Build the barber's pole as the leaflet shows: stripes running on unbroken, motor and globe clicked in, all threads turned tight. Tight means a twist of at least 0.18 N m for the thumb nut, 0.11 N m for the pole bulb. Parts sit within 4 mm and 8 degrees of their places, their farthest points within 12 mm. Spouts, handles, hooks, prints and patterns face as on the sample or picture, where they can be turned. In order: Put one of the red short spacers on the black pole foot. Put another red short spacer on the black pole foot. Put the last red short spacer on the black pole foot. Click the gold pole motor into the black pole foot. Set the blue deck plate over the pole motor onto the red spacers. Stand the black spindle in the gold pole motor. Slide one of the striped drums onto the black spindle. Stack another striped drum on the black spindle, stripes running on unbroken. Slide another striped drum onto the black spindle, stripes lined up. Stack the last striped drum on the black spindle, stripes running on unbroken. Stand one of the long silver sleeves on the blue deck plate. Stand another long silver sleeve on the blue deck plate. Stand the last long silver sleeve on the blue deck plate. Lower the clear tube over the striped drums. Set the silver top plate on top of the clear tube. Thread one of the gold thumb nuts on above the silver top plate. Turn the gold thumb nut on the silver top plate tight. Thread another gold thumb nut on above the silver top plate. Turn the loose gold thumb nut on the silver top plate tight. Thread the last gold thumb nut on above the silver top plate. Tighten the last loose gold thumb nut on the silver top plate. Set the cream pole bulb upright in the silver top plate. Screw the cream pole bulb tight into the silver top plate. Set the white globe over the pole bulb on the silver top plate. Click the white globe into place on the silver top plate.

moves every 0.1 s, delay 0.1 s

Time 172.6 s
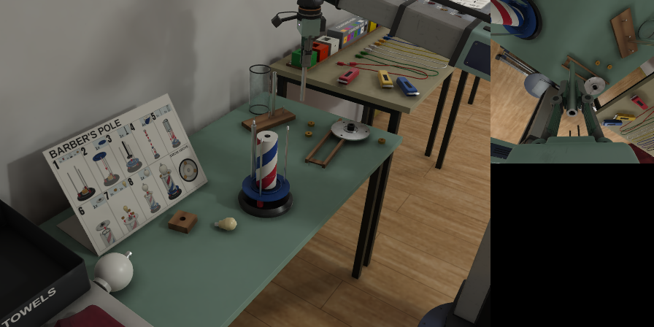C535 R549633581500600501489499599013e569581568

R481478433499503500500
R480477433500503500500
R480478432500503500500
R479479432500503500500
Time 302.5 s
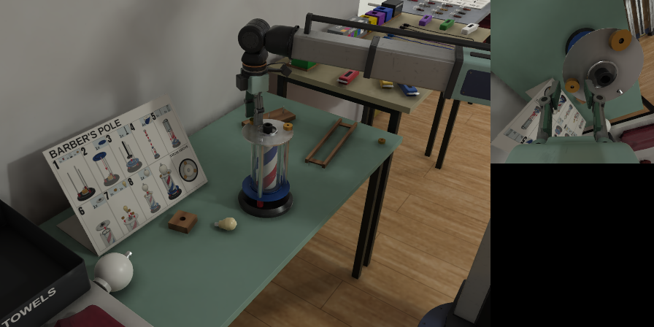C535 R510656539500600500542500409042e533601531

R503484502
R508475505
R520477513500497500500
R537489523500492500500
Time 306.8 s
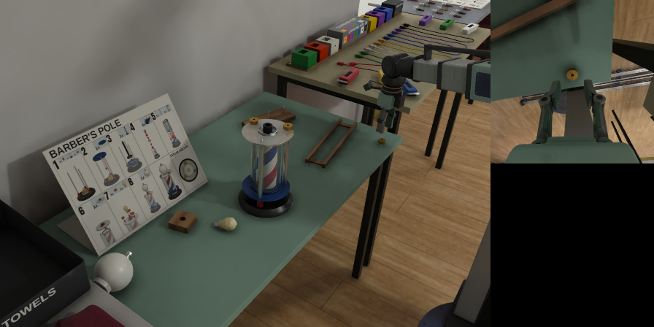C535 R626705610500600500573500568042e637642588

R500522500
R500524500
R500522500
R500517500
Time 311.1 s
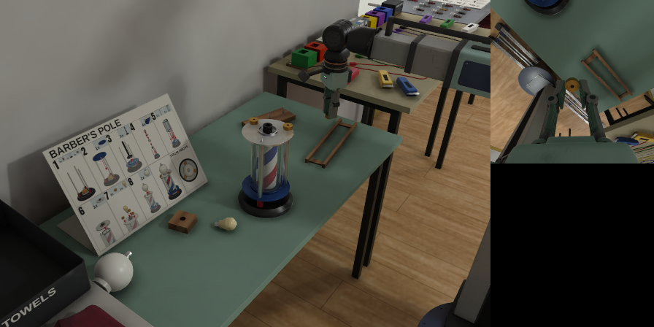C535 R565662558500600501469499595025e585606544

R454470459499474500500
R454470459499474500500
R454470459500474500500
R453470459500475500500
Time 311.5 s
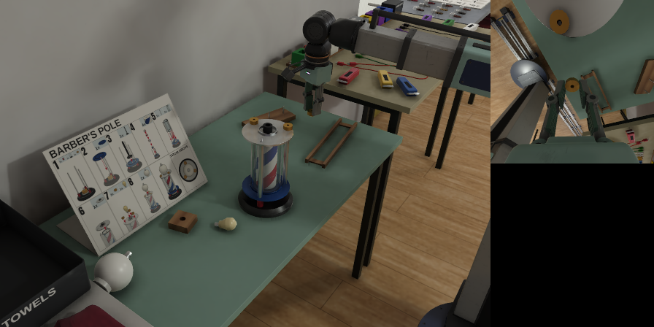C535 R549652545500600501443500582025e571598533

R453470459500475500500
R453471459500475500500
R453474459499475500500
R452484457499476500500
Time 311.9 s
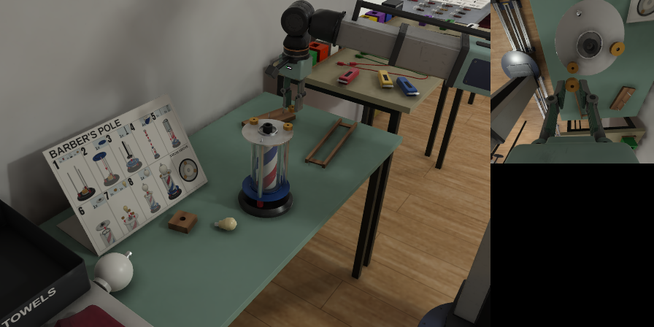C535 R534642532501600501422500563025e557589523

R453497458499478500500
R461517465500483500500
R472532475500489501500
R485535487
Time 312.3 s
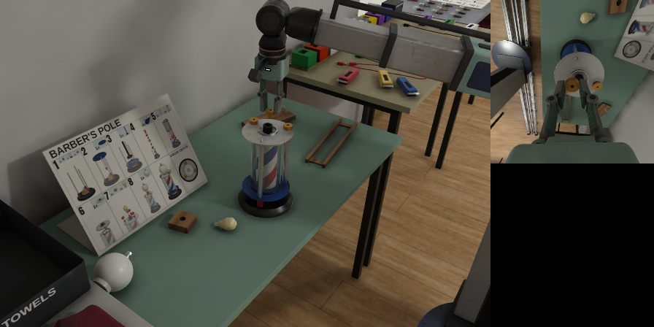C535 R519640519501600501409500541025e542587512

R494528494
R498516498500499500500
hold
R500503500
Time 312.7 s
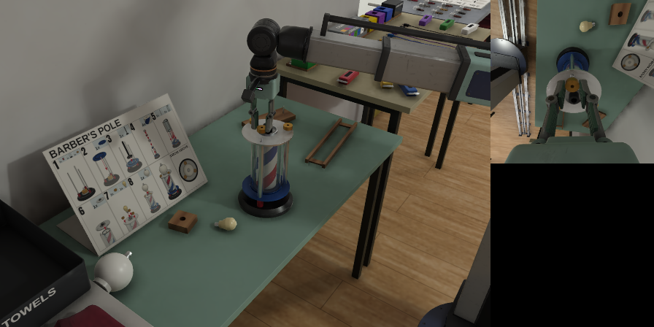C535 R515649515500600501407500537025e539595509

hold
hold
hold
hold
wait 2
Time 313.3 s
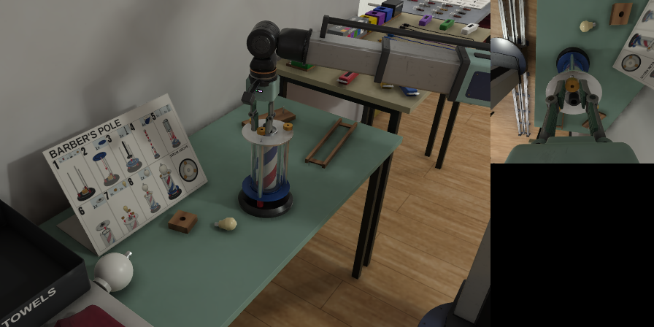C535 R515650515500600501407500536025e539596509

R500502500
R500505500499500500500
R500507500
R500507500
R500506500
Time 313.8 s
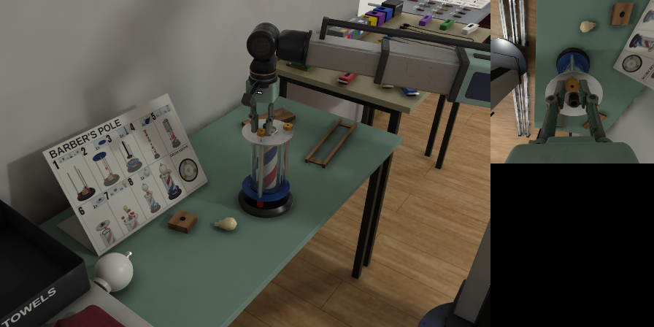C535 R515652516500600500407500536025e539597509

R500504500
R500504500
R500503500
R500504500
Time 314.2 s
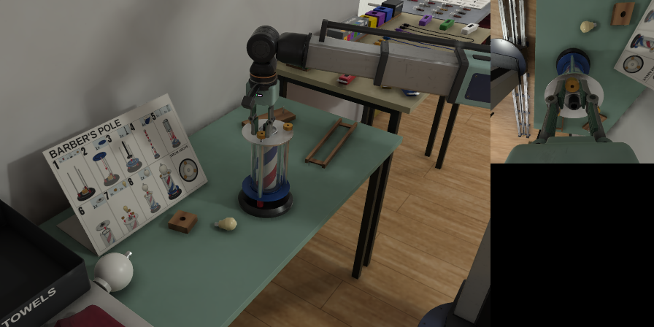C535 R515653516500600500407500536025e539598510

R500503500
hold
R500501500
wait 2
R500501500
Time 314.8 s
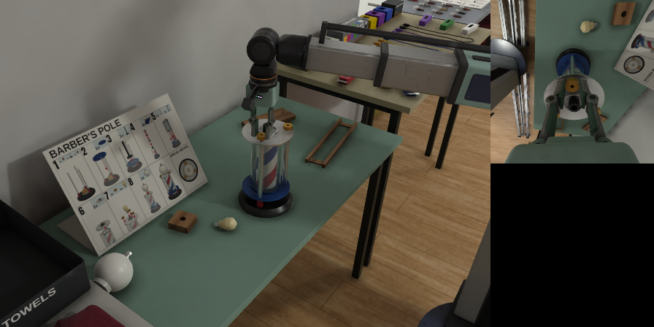C535 R515654515500600500407500536025e539599510

R500502500500502500500
R500503500500511500500
R500502500500524500500
R500501500500542500500
R500500500500558500500
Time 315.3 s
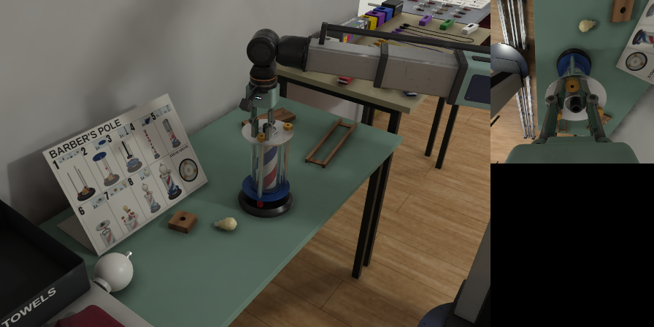C535 R515655515500600500411500545025e539600509

R500500500500569500500
R500500500500573500500
R500500500500574500500
R500500500500575500500
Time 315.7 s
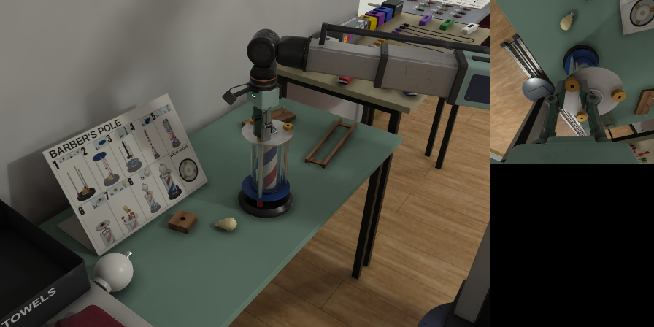C535 R515655515500600500460500592025e539600510

R500500501500575500500
R500500501500575500500
R500500501500575500500
R500500501500575500500
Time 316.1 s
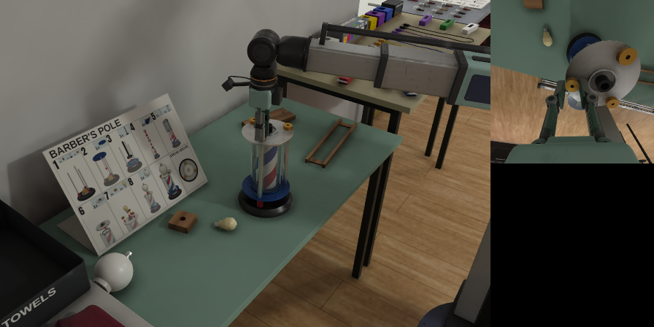C535 R515655515500600500541500591025e539600510

R500500501500575500500
R500500501500575500500
R500500501500575500500
R500500501500575500500
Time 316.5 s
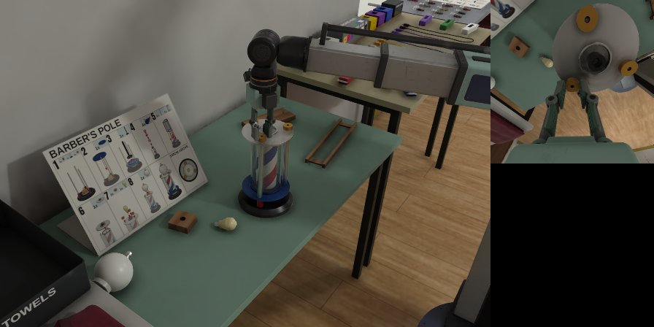C535 R515655515500600500595500531025e539600510

R500500501500575500500
R500500501500575500500
R500500501500575500500
R500500501500575500500
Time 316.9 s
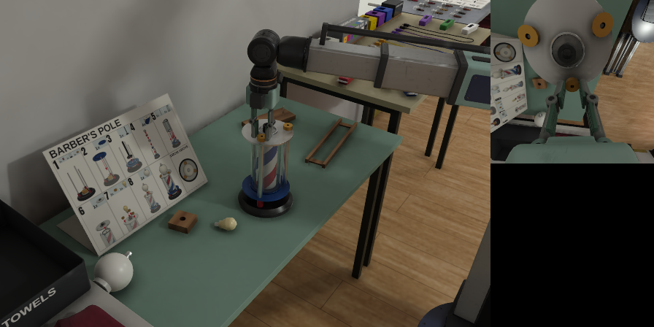C535 R515655515500600500587500450025e539600509

R500500501500575500500
R500500501500572500500
R500500501500552500500
R500500501500530500500
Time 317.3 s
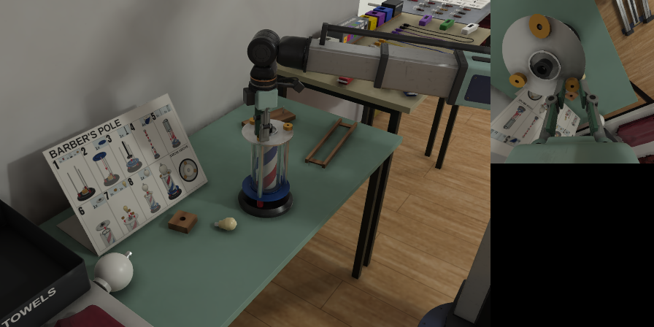C535 R515655515500600500522500402025e539600509

hold
hold
hold
hold
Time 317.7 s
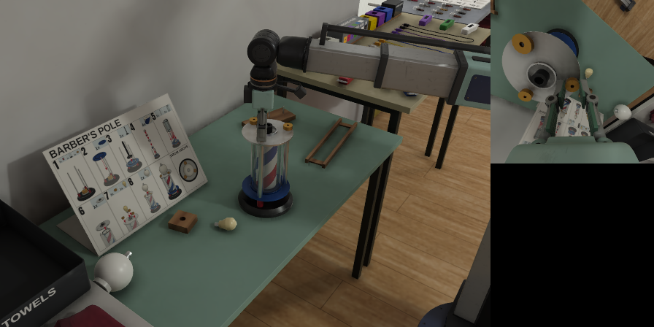C535 R515655515500600500495500400025e539600509

hold
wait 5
R500500501500476500510
R500500501500453500506
R500500501500433500500
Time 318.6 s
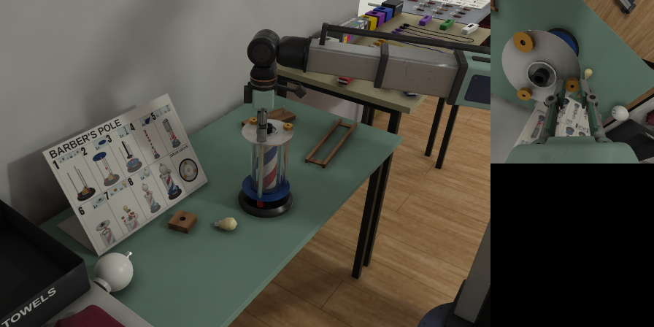C535 R515655515500600500505500400027e539600509

R500500500500427500500
R500501499500425500500
R500501499500425500500
R500501499500425500500
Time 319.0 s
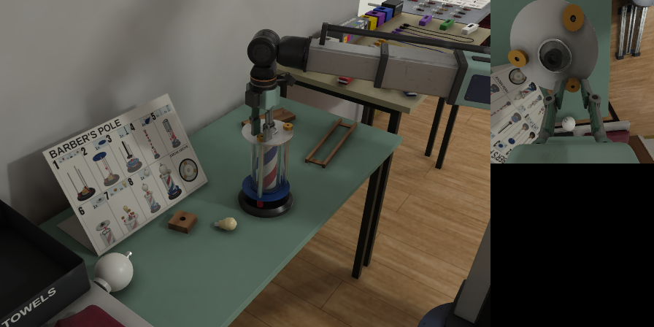C535 R515655516500600500576500435031e539600510

R500500500500425500500
R500500500500425500500
R500500500500425500500
R500500500500425500500
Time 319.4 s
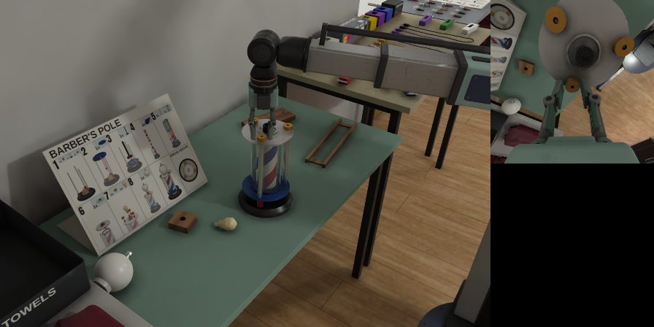C535 R515656515500600500599500512031e539600510

R500500500500425500500
R500500500500425500500
R500500500500425500500
R500500500500425500500
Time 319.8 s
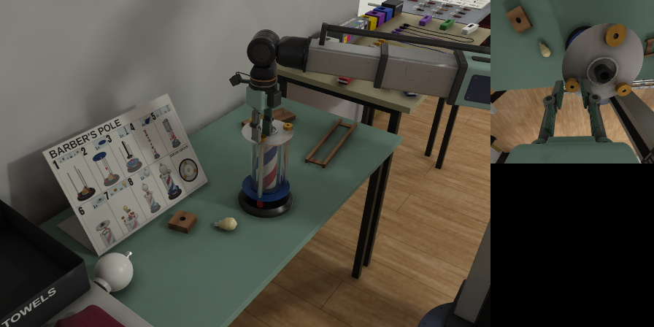C535 R515656515500600499557500582031e539600510

R500500500500425500500
R500500500500425500500
R500500500500425501500
R500500500500425501500
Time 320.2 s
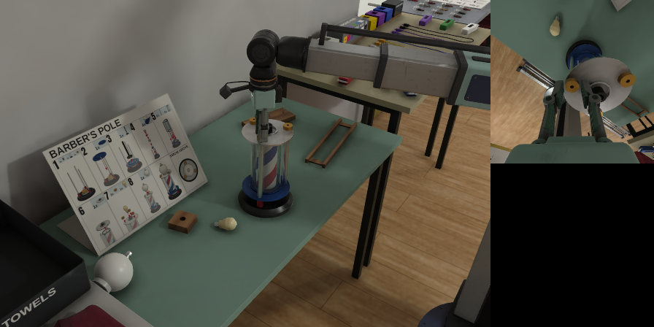C535 R515656515500600499477501597031e539600510

R500500500500425501500
R500500500501425500500
R500500500501425500500
R500500500500425500500
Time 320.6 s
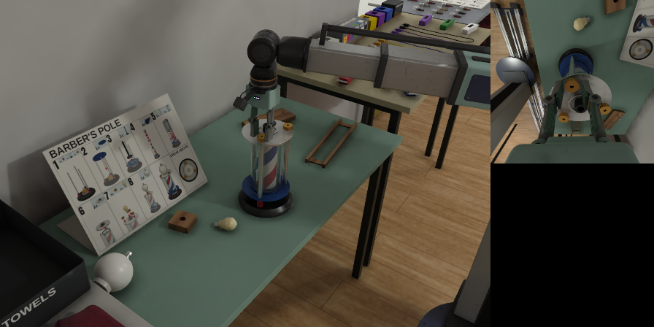C535 R515656515500600500413500549031e539600510

R500500500500425500500
R500500500500425500500
R500500500500425500500
R500500500500425500500
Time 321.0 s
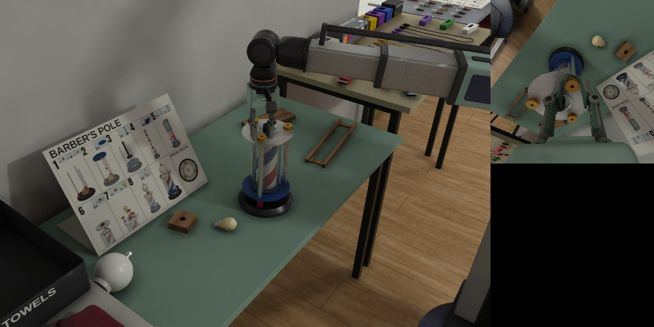C535 R515656515500600500405500468031e539600510

R500500500500429500500
R500501500500448500500
hold
R500500500500489500500
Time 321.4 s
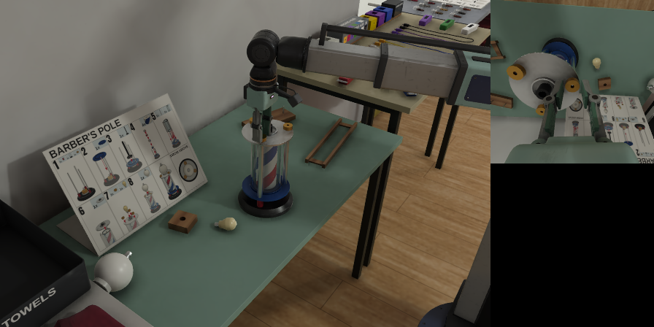C535 R515656515500600500450500413031e539600509

hold
hold
R500500500
R500500500500513500481
R500500500500535500500
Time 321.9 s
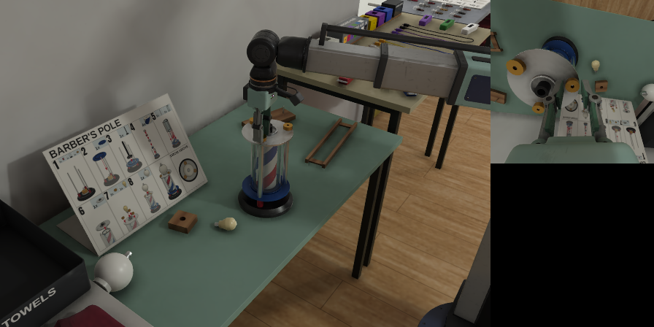C535 R515656515500600500455500411031e539600509

R500500500500556500500
R500500500500568500500
R500500500500573500500
R500500500500575500500
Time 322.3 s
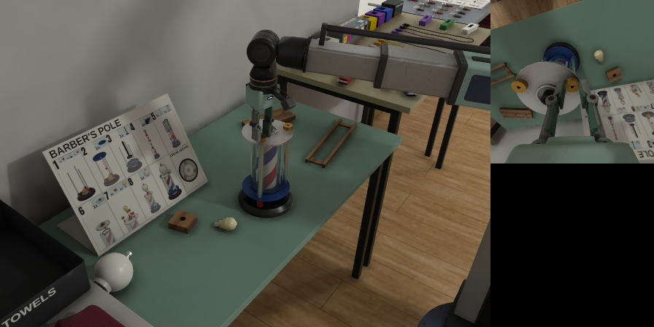C535 R515656515500600500419500442025e539600509

R500500500500575500500
R500500500500575500500
R500500500500575500500
R500500500500575500500
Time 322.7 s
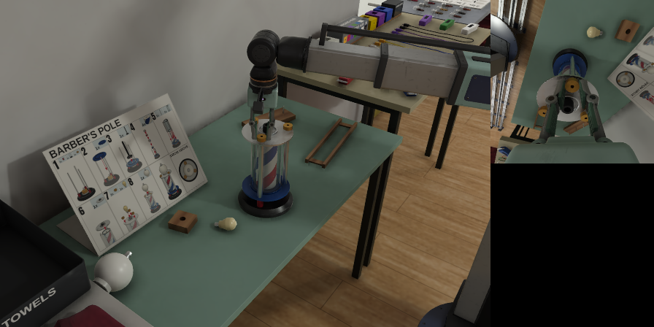C535 R515656515500600500402500521025e539600510

R500500500500575500500
R500500500500575500500
R500500500500575500500
R499500500500575500500
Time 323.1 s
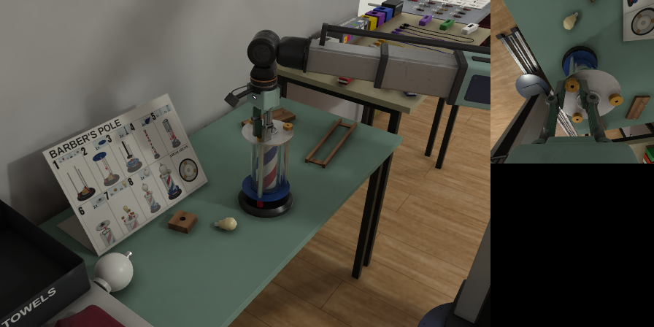C535 R515656515500600500450500587025e539600509

R499500500500575500500
R499500500500575500500
R499500501500575500500
R499500501500575500500
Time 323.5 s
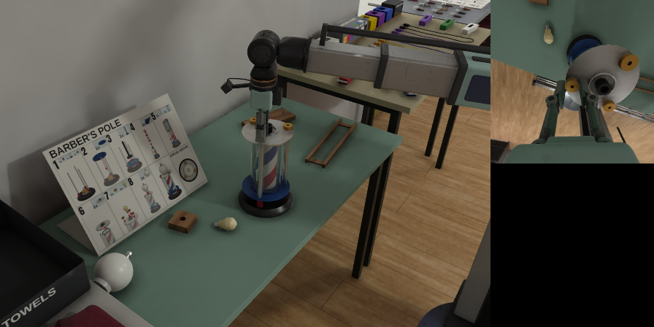C535 R515656515500600500531500595025e539601509

R500500501500575500500
R500500501500575500500
R500500501500575500500
R500500501500575500500
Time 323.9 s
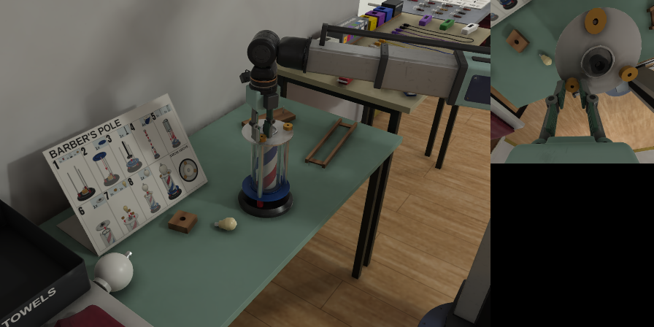C535 R515656515500600500591500541025e539601509

R500500501500575500500
R500500501500575500500
R500500501500575500500
R500500501500575500500
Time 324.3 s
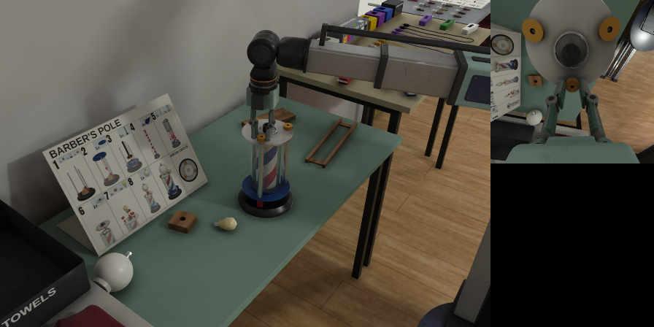C535 R515656515500600500591500459025e539601509

R500500501500575500500
R500500501500576500500
R500500501500563500500
R500500501500541500500
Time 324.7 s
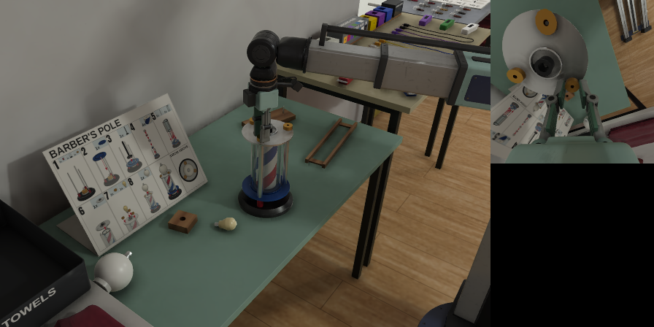C535 R515656515500600500531500405025e539601509

hold
hold
hold
hold
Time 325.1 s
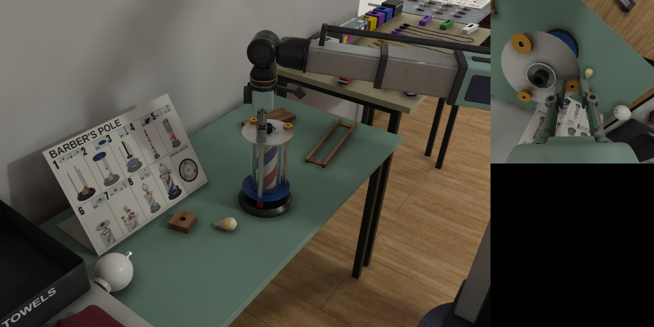C535 R515656515500600500496500400025e539601509

R500500501500476500510
R500500501500453500506
R500500501500433500500
R500500500500427500500
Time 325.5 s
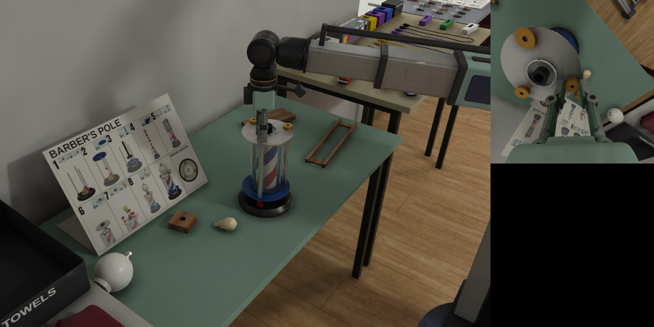C535 R515656515500600500514500401029e539601509

R500500499500425500500
R500500499500425500500
R500500500500425500500
R500500500500425500500
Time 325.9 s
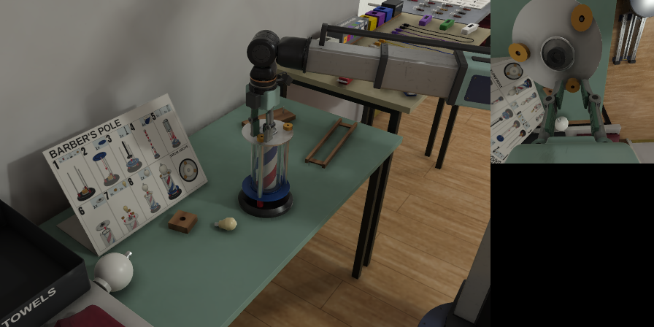C535 R515656515500600500582500443031e539601509

R500500500500425500500
R500500500500425500500
R500500500500425500500
R500500500500425500500
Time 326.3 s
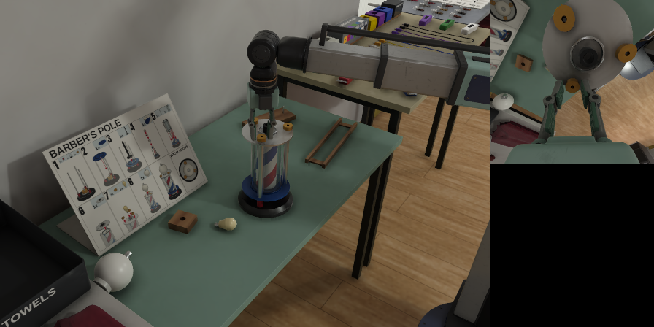C535 R515656515500600500597500523031e539601509

R500500500500425500500
R500500500500425500500
R500500500500425500500
R500500500500425500500
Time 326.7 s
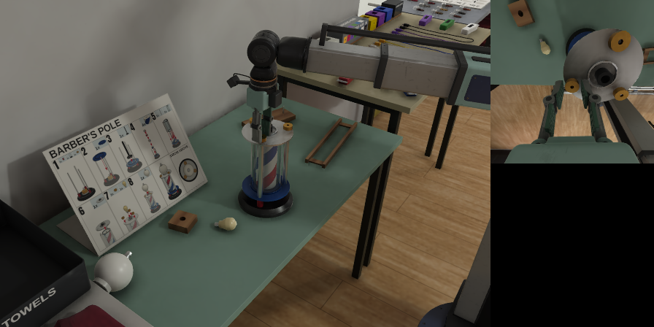C535 R515656515500600500548500588031e539601510

R500500500500425500500
R500500500500425500500
R500500500500425500500
R500500500500425500500
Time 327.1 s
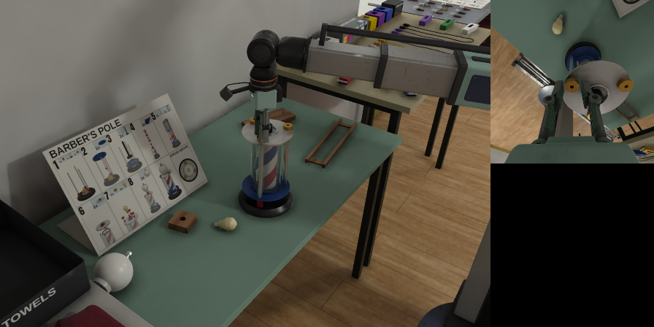C535 R515656515500600499467500594031e539601510

R500500500500425500500
R500500500500425501500
R500500500500425501500
R500500500500425501500
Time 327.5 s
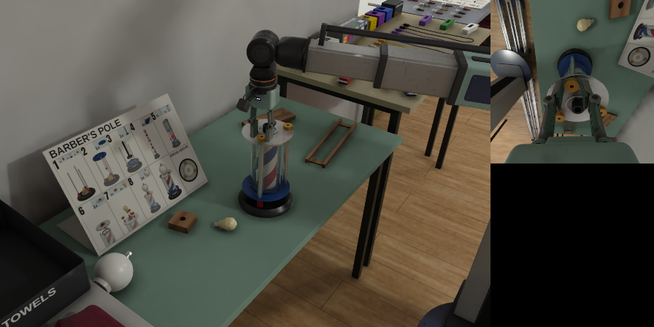C535 R515656515500600499408500539031e539601510

R500500500501425500500
R500500500501425500500
R500500500500425500500
R500500500500429500500
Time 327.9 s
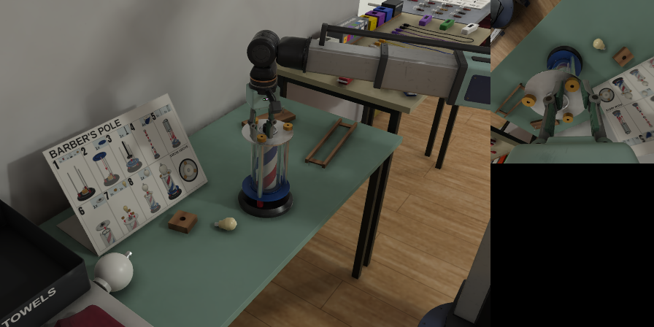C535 R515656515500600500409500458031e539601509

R500500500500448500500
hold
R500500500500489500500
R500500500
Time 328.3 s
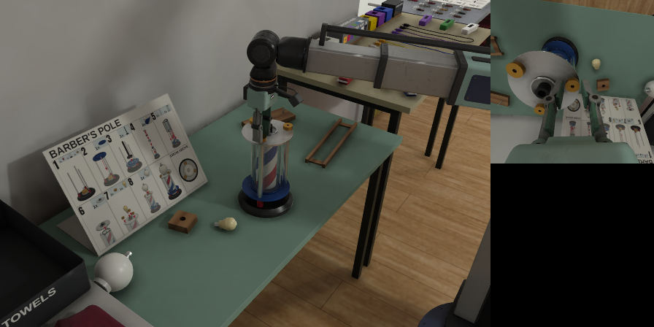C535 R515656515500600500453500412031e539601509

hold
hold
R500500500500523500481
R500500500500547500500
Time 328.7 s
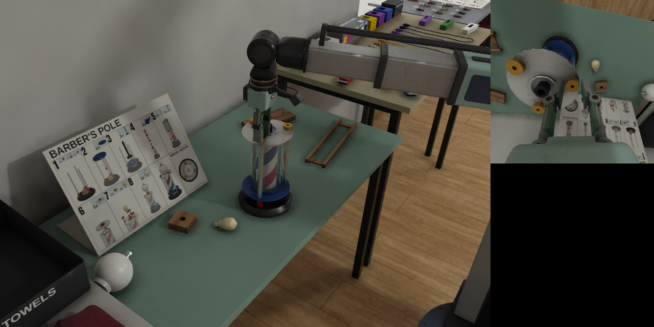C535 R515656515500600500455500411031e539601510

R500500500500566500500
R500500500500573500500
R500500500500574500500
R500500500500575500500
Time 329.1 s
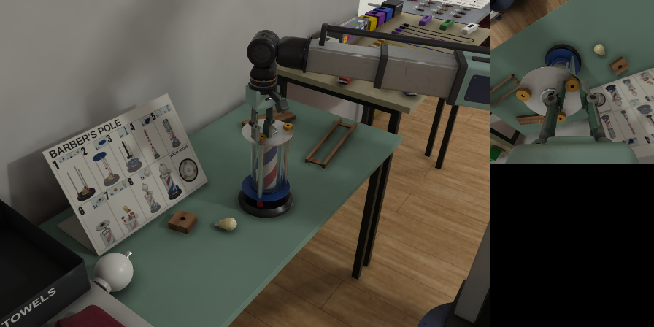C535 R515656515500600500408500460025e539601510

R500500500500575500500
R500500500500575500500
R500500500500575500500
R500500500500575500500
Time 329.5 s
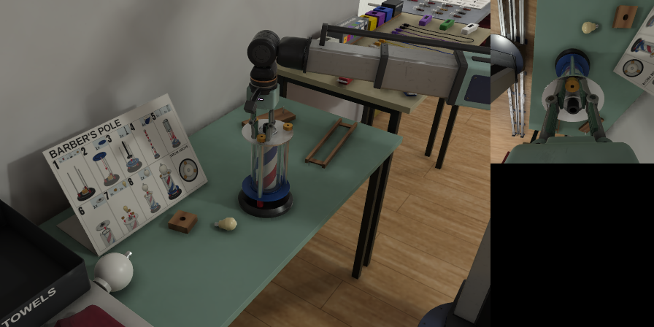C535 R515656515500600500409500541025e539601510

R499500500500575500500
R499500500500575500500
R499500500500575500500
R499500500500575500500
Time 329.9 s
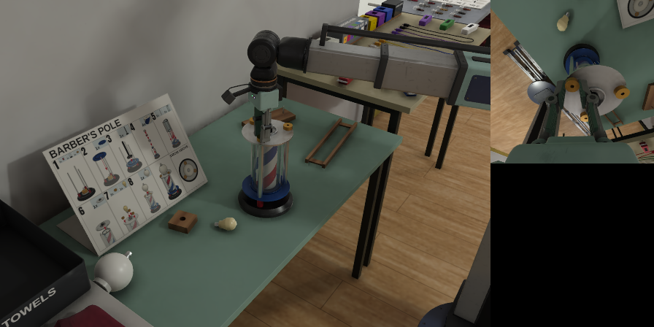C535 R515656515500600500469500595025e539601509

R499500500500575500500
R499500501500575500500
R499500501500575500500
R499500501500575500500
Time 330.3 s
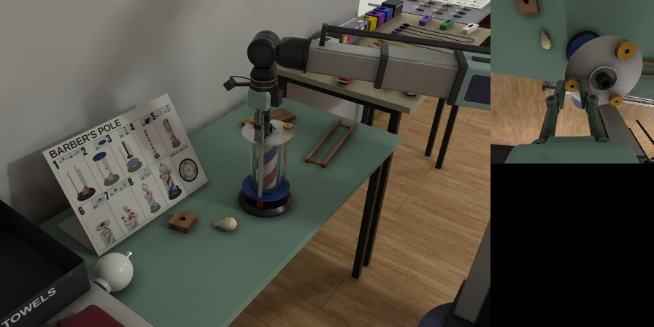C535 R515656515500600500550500587025e539601509

R499500501500575500500
R499500501500575500500
R499500501500575500500
R500500501500575500500
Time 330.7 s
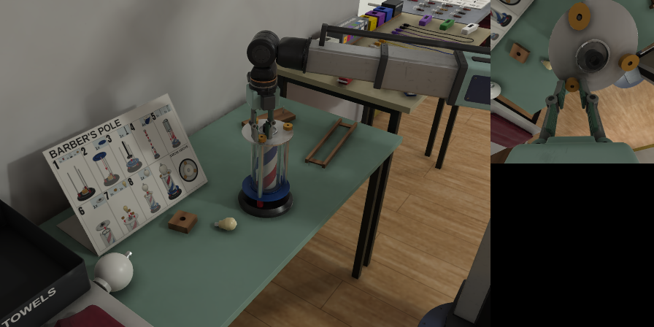C535 R515656515500600500598500521025e539601509

R500500501500575500500
R500500501500575500500
R500500501500576500500
R500500501500576500500
